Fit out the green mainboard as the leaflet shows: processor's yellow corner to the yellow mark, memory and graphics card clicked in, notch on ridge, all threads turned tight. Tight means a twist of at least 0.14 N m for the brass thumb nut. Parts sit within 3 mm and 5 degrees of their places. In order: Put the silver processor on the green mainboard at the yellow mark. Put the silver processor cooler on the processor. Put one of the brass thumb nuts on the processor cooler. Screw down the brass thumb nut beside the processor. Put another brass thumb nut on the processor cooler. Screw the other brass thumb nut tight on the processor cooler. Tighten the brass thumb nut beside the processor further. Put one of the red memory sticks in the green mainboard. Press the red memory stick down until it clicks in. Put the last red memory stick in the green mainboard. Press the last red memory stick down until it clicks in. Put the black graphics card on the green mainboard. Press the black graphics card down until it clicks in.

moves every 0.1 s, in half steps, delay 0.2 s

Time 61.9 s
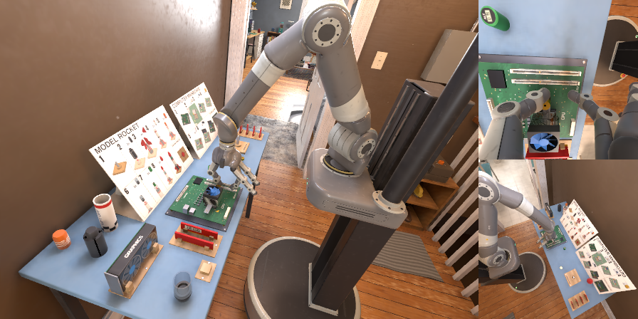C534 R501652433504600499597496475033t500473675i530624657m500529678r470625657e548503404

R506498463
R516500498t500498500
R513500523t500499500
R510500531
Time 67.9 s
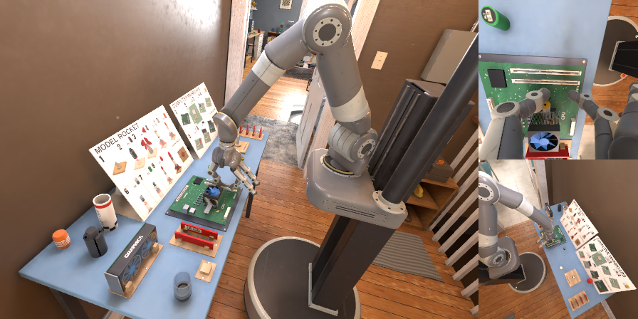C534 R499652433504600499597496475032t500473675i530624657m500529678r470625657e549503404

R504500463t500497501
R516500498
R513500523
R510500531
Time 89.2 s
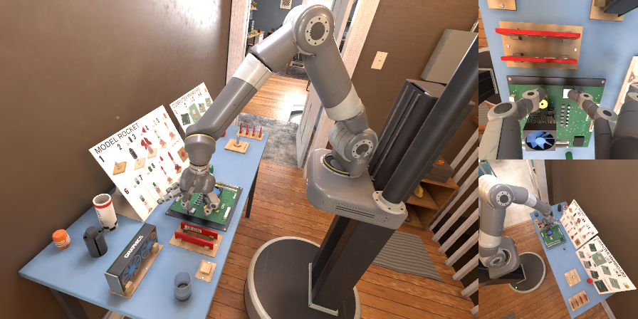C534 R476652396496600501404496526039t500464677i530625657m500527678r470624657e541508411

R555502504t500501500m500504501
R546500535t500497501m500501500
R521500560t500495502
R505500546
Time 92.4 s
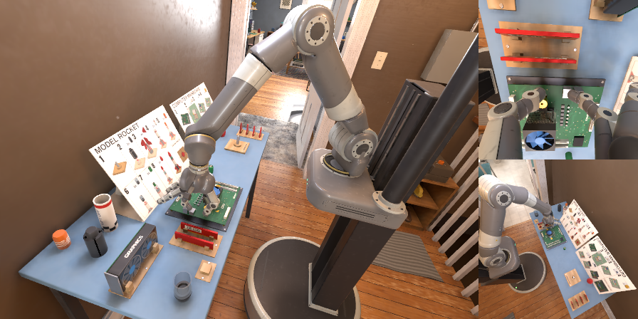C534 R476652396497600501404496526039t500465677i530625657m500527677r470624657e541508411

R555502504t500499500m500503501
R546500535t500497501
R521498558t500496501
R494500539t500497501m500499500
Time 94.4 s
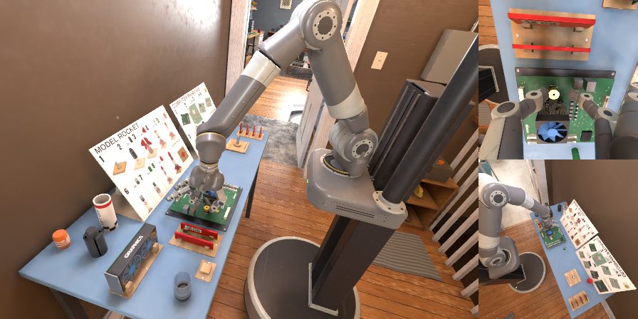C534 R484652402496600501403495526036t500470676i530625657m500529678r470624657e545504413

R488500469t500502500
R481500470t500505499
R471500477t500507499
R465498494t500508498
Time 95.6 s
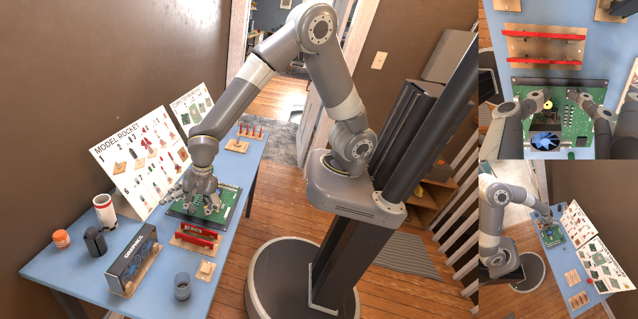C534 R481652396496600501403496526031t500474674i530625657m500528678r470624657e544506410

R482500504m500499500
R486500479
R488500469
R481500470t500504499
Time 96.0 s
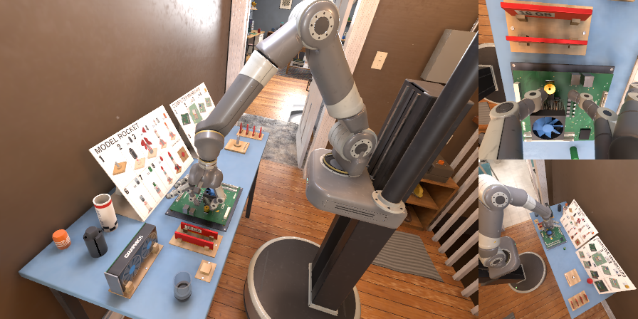C534 R483652403496600501404496526037t500468676i530625657m500529678r470624657e544505414

R471500477t500507499
R465500492t500508498
R462498502t500510498
R474498499t500511498
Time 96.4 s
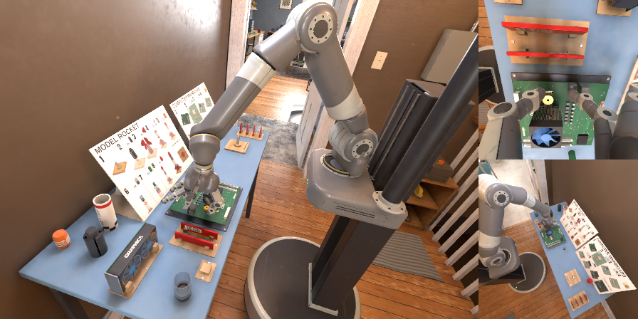C534 R480652397497600501403496526042t500463677i530625657m500528678r470624657e543507411

R493500489t500511497
R529502491t500508498m500505501
R556502498t500499500m500505501
R543498503t500496501m500502500
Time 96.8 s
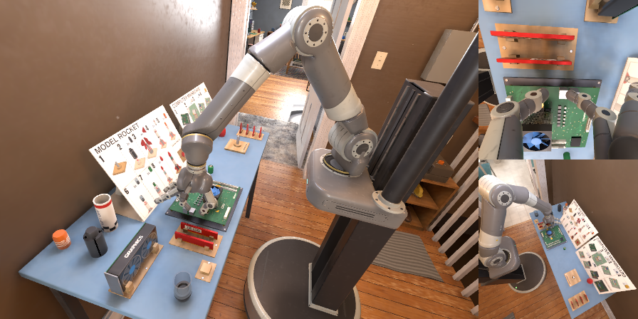C534 R475652396496600501404496526030t500472675i530625657m500525677r470624657e541508410

hold
Rm500499500
R498502500
hold
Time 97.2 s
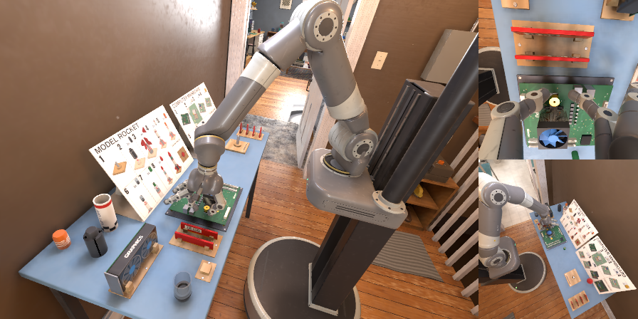C534 R483652396496600501404495526035t500471675i530625657m500529678r470624657e545505410

hold
R510500513t500503501m500496500
R519502524500498500500t500504501m500495500
R514502521500488500500t500504500m500495500
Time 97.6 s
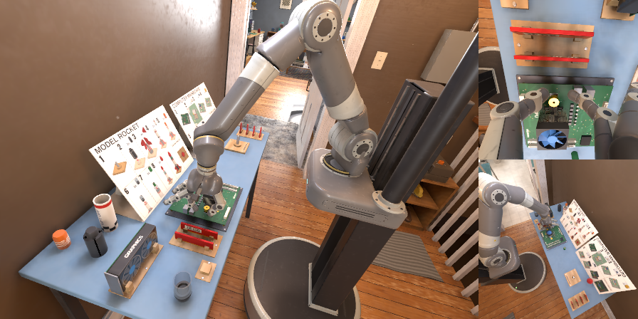C534 R483652396496600501403496526035t500470675i530625657m500528678r470624657e544505410

R505500508500474500500m500497499
R500500500500454500500t500506498i500498502m500491497r500497503
R500500500500438500500t500503499i500499500m500497499r500500501
R500500502500444500500t500506498i500497502m500493498r500496504
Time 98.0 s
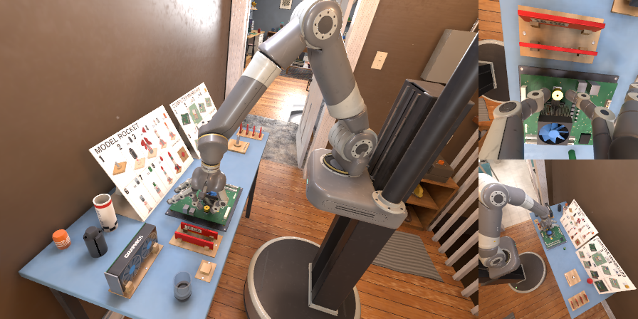C534 R485653399496600501401496516027t500474676i530625657m500523678r470624657e545504413

R500500500500462500500t500508498i500494505m500490497r500492506
R500500498500482498500t500499501i500505496m500503502r500501499
R500498500500494498500i500505496m500505502
Rt500497501i500505496m500506502
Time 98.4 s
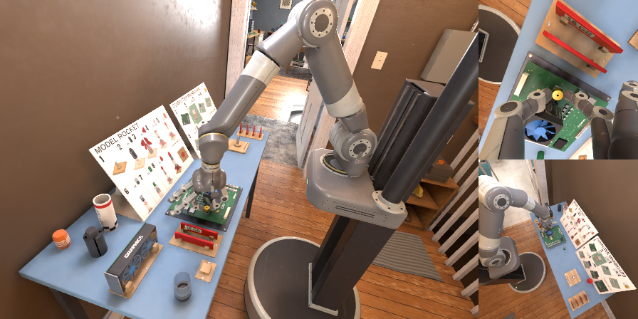C534 R485653399496600499403496476017t500477675i530618663m500518676r470621660e545504418

Rt500498501i500505496m500503501
Rt500503500m500496500
Rt500505500m500494500
R500502502498502502500
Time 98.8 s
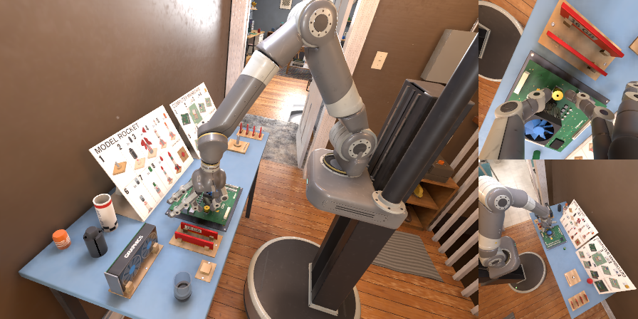C534 R485652399496600499404496474024t500476676i530622660m500523678r470624657e545505418

Rt500501500m500494500
R500500500500502500500t500506498i500502498m500491497r500499501
R500500500500510500500t500515494i500499501m500477489r500494505
R500500502500526500500t500525488i500495504m500465480r500493506
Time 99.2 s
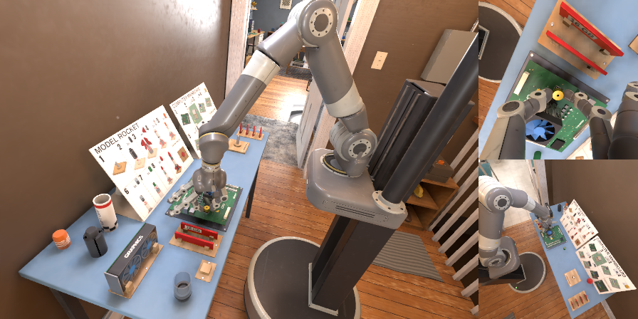C534 R485652399495600499403495475018t500478676i530622659m500519679r470624657e545504419

R500500500500556500500t500524489i500492507m500466481r500492506
R500500500500584500500t500521491i500491507m500470485r500492506
R500498498500598500500t500523490i500492506m500468483r500492506
R500498498500600500500t500525488i500492505m500464480r500492505
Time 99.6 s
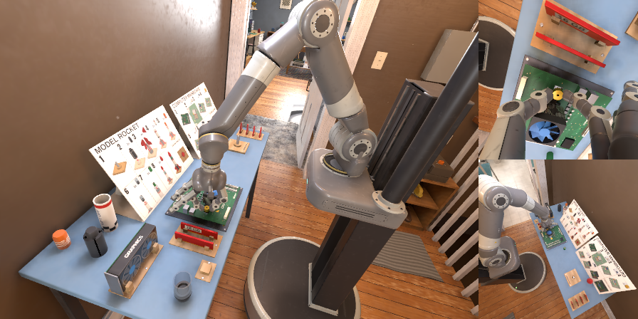C534 R485653400496600499401496491014t500479675i530619662m500516677r470619662e545504415

R500498498500580500500i500494504r500492505
R498498498500554500500i500494503r500492505
R498498498500528502500i500494504r500492505
Rr500492505
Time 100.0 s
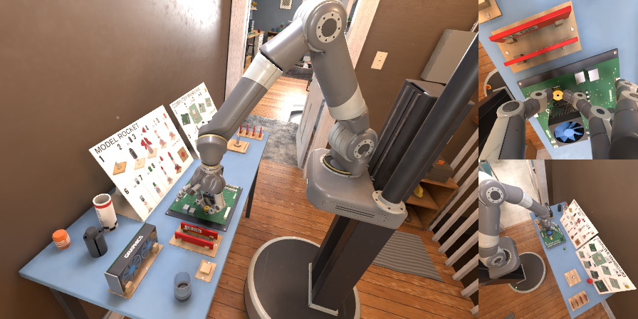C534 R486653399497600502423496563013t500480675i530608670m500516677r470608669e546504407

R498498498500500500500i500494503r500494503
Ri500498501
hold
Rt500519492i500499500m500472486r500499500
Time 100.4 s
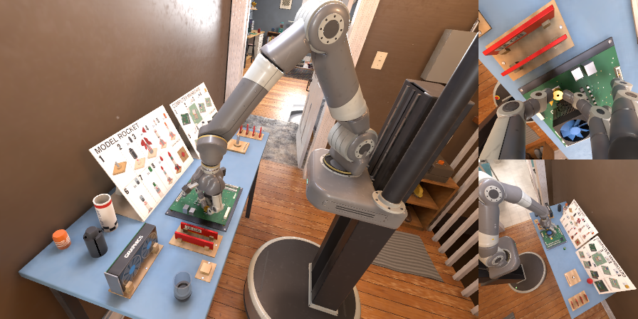C534 R486653399497600503432496573013t500480675i530602674m500516677r470599675e547505405

R498498500500496500500t500506498i500499500m500490497r500501500
R498498500500488500500t500499500m500501500r500501500
R498498500500462500500t500498500i500501500m500502500
R498500500500434500500t500498500m500502500
R498500500500410500500
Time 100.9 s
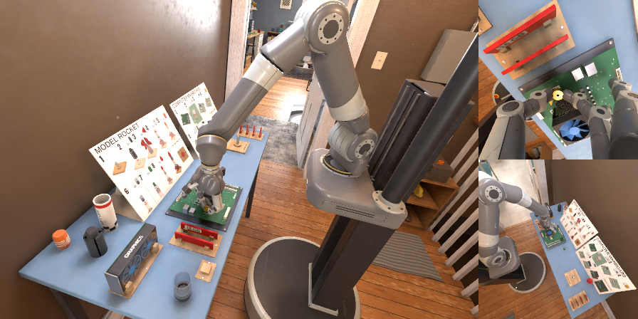C534 R486653399497600503430496571015t500479675i530599674m500517678r470598675e547504406

R500500500500398500500
R500500502498404500500t500500499
R500500502498418500500
R500500500500452500500
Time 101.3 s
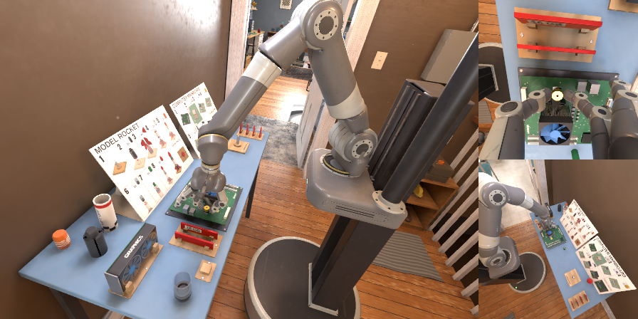C534 R485653399495600501401495513020t500476676i530601674m500519678r470599675e546504413

hold
R500500500
R500500502500500498500
Rt500501500
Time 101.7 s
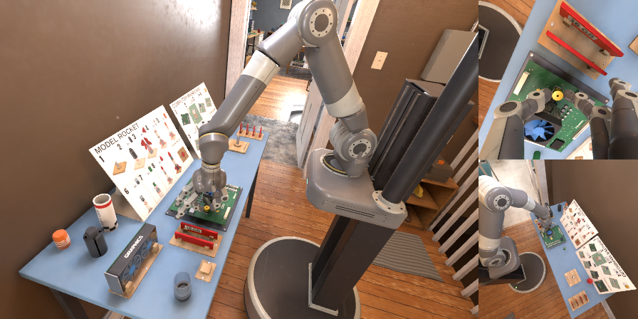C534 R485653399495600499403495474020t500476675i530601674m500519678r470599675e545504418

Rm500500499
Rt500502501i500524482m500496500r500526482
Rt500503501
Rm500501501
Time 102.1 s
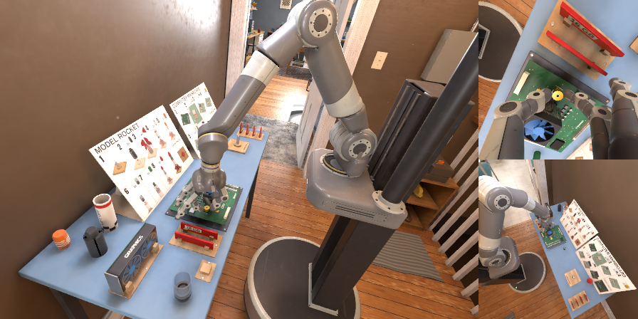C534 R485653399496600499403496474020t500476675i530601674m500519678r470599675e545505418

Rt500501500m500499499
R500500502t500509497i500499501m500484494r500500499
Rt500518492i500496504m500469485r500496504
Rt500525488i500493506m500461478r500493506
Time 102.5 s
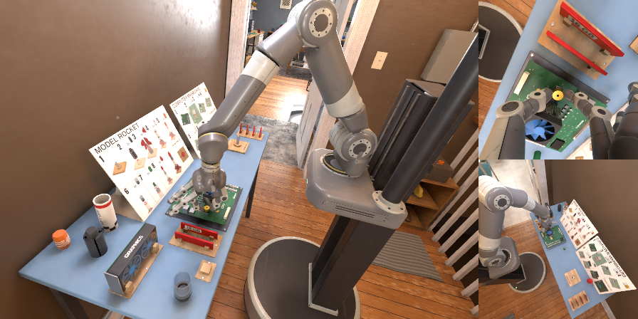C534 R485653399496600499403496475019t500477676i530624657m500519679r470624658e545504418

Ri500492506m500462479r500492506
R500498500500502500500t500524489i500492506r500492506
R500498500498510500500i500492506r500492506
R500498500498526500500i500492505r500492505
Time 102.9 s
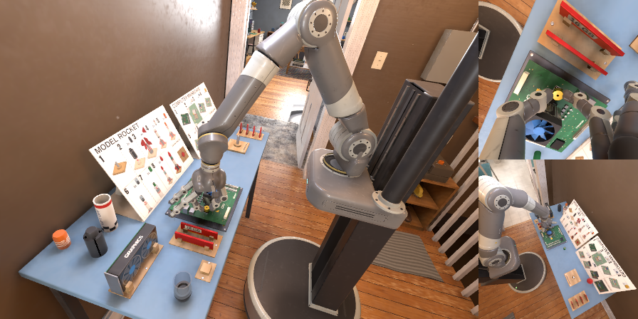C534 R485653399496600499403496475014t500479675i530618662m500517677r470618663e545505418

R502498500500556500500t500522491i500492505m500465482r500492505
R502498498500584500500t500518493i500492505m500471486r500492505
R502498498500598500500t500520491i500492505m500468484r500492505
R500498498500600500500t500523490i500492505m500465481r500492504e506500461
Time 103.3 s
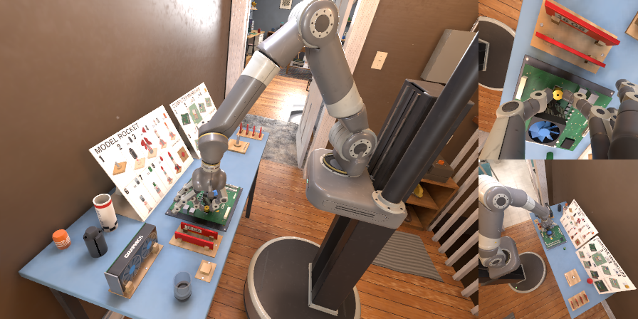C534 R485653400496600500400496498013t500479675i530608669m500516677r470607670e545504415

R500498496500582500500t500524489i500492504m500463480r500495503
R500498498500556500500r500497501
R498498498500528500500r500497501
Ri500497501r500498501
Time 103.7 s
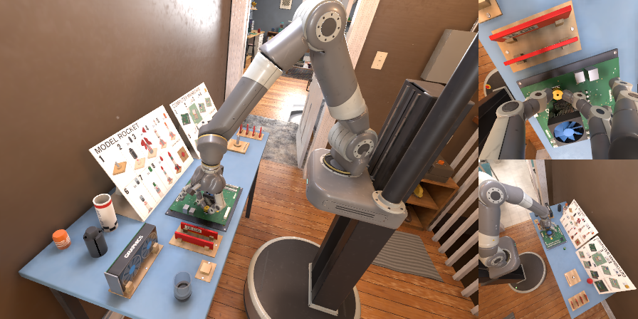C534 R486653400497600502423496563013t500479675i530599674m500516677r470599675e546504408

Rm500464480r500497501
hold
Rt500519492m500472486
R498498498500498502500t500506498i500501500m500490497r500501500
R498498498500490502500t500499500m500501500r500502499
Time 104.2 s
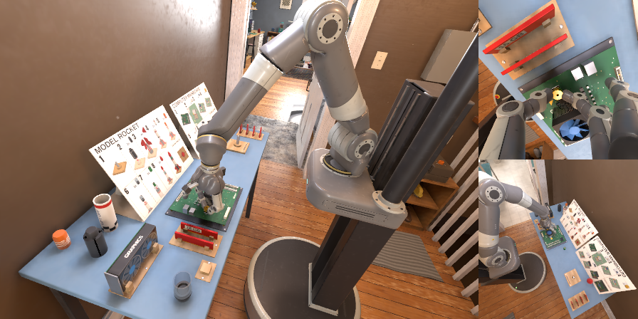C534 R486653400497600503431496572013t500479675i530594676m500515677r470595676e546504406

R498498498500464500500t500498500m500502500
R498500498500434500500t500498500
R498500500500412500500m500500499r500501500
R500500502500398500500
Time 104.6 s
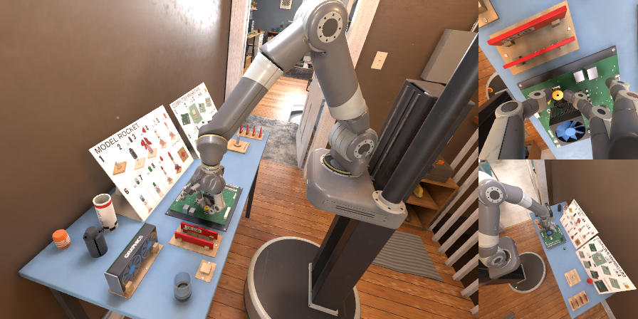C534 R485653399496600502418496557018t500477675i530595676m500518678r470596676e546504407

R500500502500402500500
R500500500500418498500t500501500
R500500500500452498500
R500500500
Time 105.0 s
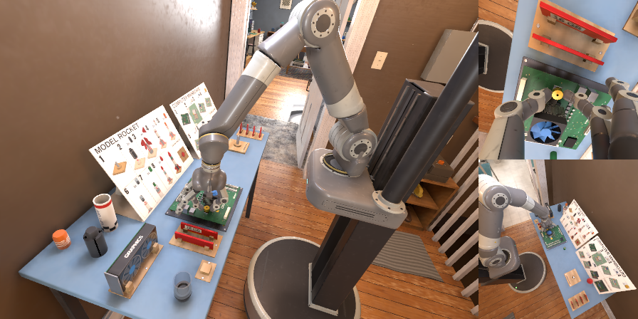C534 R485653399495600500401495488019t500476675i530595676m500518677r470597676e545504416

Rt500502499
hold
Rm500499500
hold
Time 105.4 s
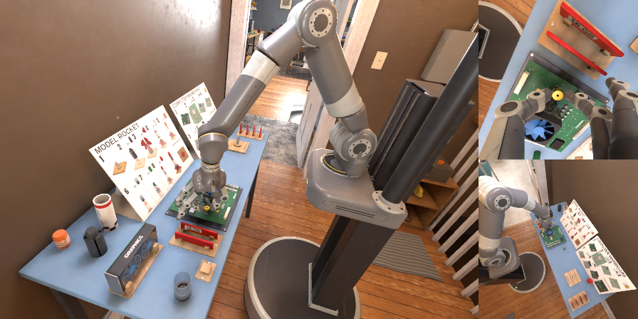C534 R485653399496600499403496474019t500476675i530595676m500519677r470597676e545504418

Rt500508498i500526483m500488496r500525484
Rt500517494i500520488m500474488r500519488
Rt500525489i500509495m500463480r500507495
Ri500493505m500465481r500498501
Rt500524489i500492505m500464481r500498502
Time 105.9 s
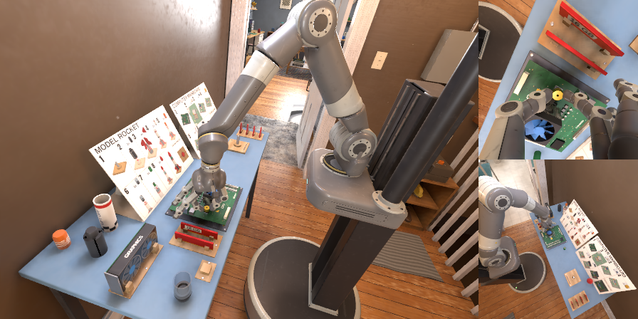C534 R485653399496600499403496475016t500478675i530612667m500517677r470614666e545504418

Ri500492505r500502498
R500498500498504500500i500492505r500502499
R502498500498516500500i500492504r500499500
R502498500500540500500r500495503
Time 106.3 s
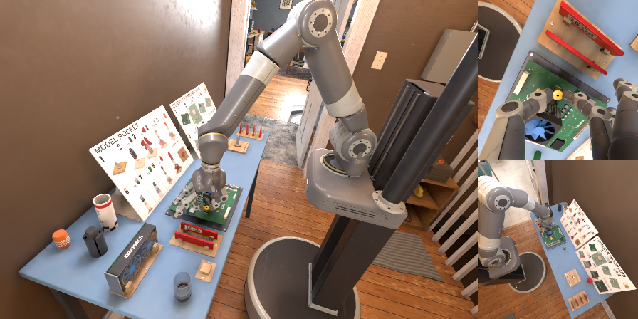C534 R485653399496600499403496475014t500479675i530606671m500516677r470608670e544505418

R502498500500572500500
R502498498500592500500i500497501r500495503
R502498498500602500500
R500498498500592500500
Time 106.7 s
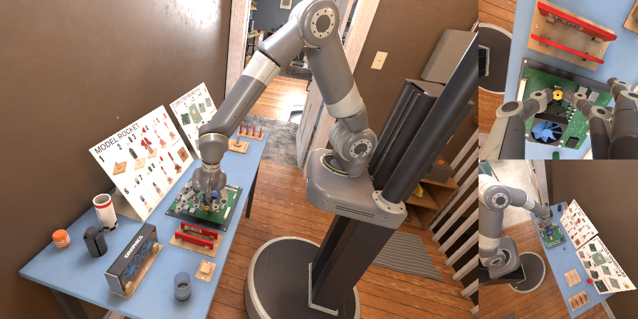C534 R485653400496600500400496507013t500480674i530597675m500516676r470605672e545504415

R500498498500568500500r500498501
R500498500500540500500
R500498500500516500500
Ri500499501r500498501
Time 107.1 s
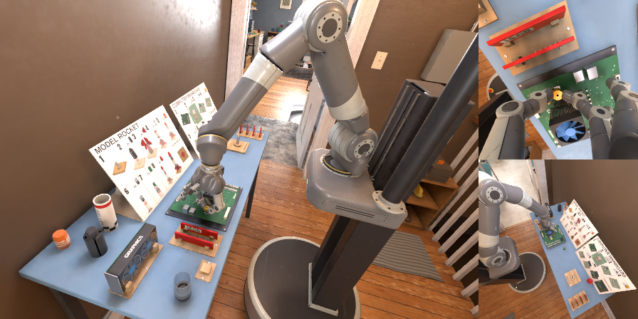C534 R486653399497600502426496567013t500480674i530596676m500516676r470602673e546504407

hold
hold
hold
R500498500500502500500
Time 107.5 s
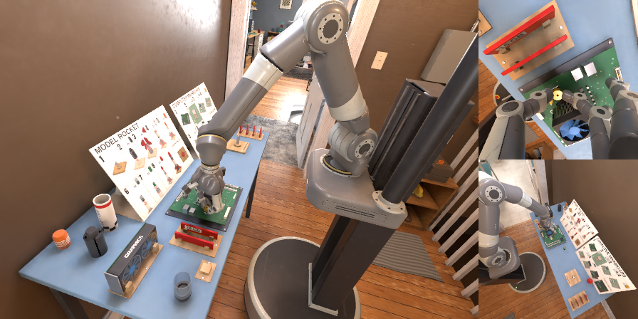C534 R486653399497600503431496572013t500480674i530595676m500516676r470600674e547504406

hold
hold
R500496500500496500500t500512495m500481492
R500496500500488500500t500501500m500499500
R500498500500464500500t500498500m500501500
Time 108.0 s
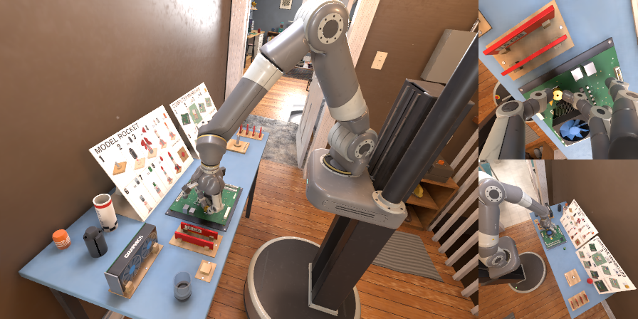C534 R486653399497600503431496572013t500480674i530595676m500516677r470600675e547504406

R500498500500436500500m500501500
R500498502500412500500
R500500502500398500500m500499499
R500500502500404500500
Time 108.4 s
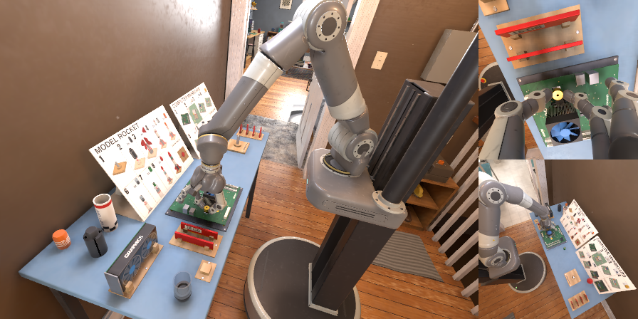C534 R485652399496600502409496542019t500477675i530595676m500519678r470600675e546504409

R500500500500418500500
R500500500500452500500
Rm500498499
Rt500501499
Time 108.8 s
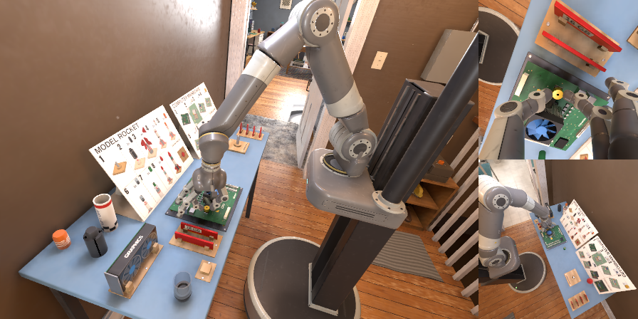C534 R485652399495600499403495476018t500477675i530595676m500518677r470600675e545504417

hold
Rt500502500i500529481m500496499r500524483
Rt500511497i500524485m500482493r500519487
R500502502t500520492i500513492m500469485r500509494
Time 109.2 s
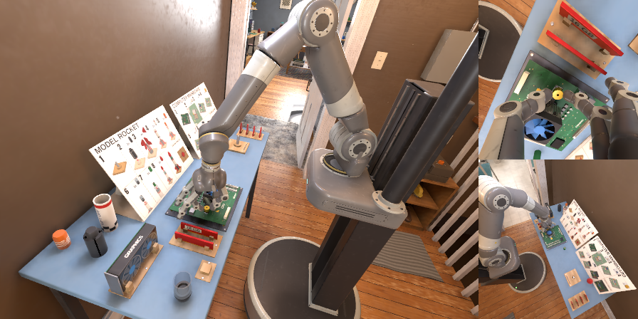C534 R485652399495600499403495475018t500477674i530595676m500518677r470600674e545504418

Rt500523490i500493505m500465481r500493505
R500500500498498498500t500523490i500492505m500465482r500492506
Ri500492505r500492505
R500500500500500500500i500492505r500492505
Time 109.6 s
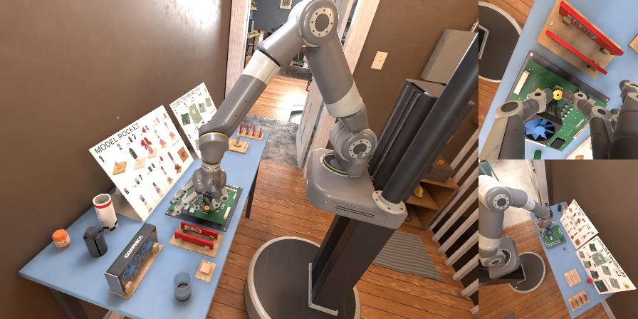C534 R485652399495600499403495475014t500479674i530611667m500516676r470612667e545504418

R500500500500510500500i500492505r500492505
R500500500500526500500i500492504r500492504
R500500500500556500500i500493504
R502500500500584500500i500494503r500496502
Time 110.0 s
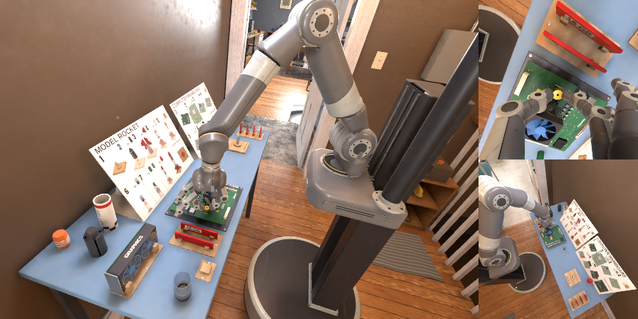C534 R485652399496600499402495482013t500479674i530602673m500516676r470603673e545504418

R502500500500598500500r500495502
R502500500500598500500
R500500500500580500500
R500500498500556500500
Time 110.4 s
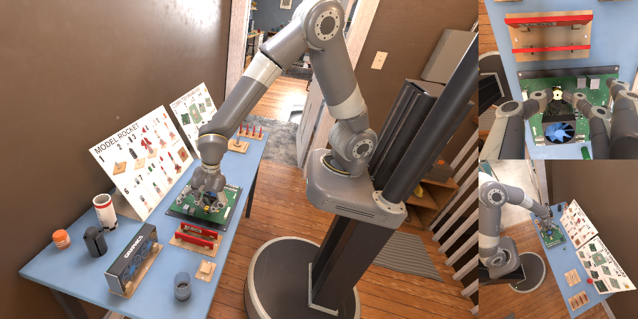C534 R485652400496600502410496544013t500480674i530596676m500516676r470597676e546504411

R500500500500530500500
hold
R500500500
hold
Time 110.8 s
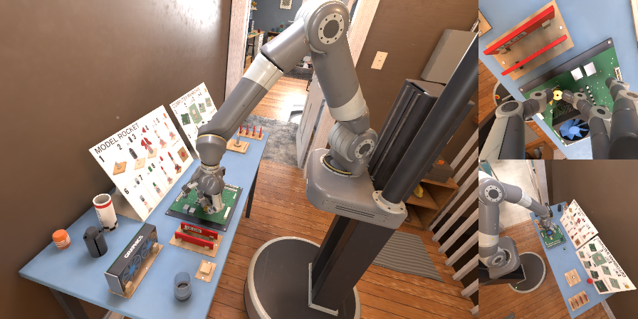C534 R485652399497600503431496572013t500480674i530595676m500516676r470594676e547504405

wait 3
R500502500
hold
hold
R500502500500498500500t500517493m500474487
R500502500500490500500t500506498m500491497
R500502500500464500500t500499500m500501500
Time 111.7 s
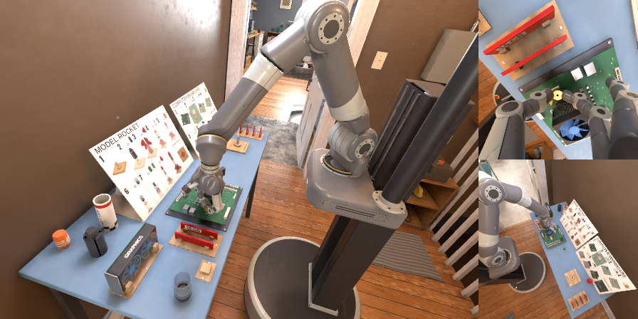C534 R485652399497600503431496572013t500480674i530595676m500516676r470594676e547504405

R500502500500436500500t500499500
R500502502500412500500
R500502502500398500500
R498500500500402500500
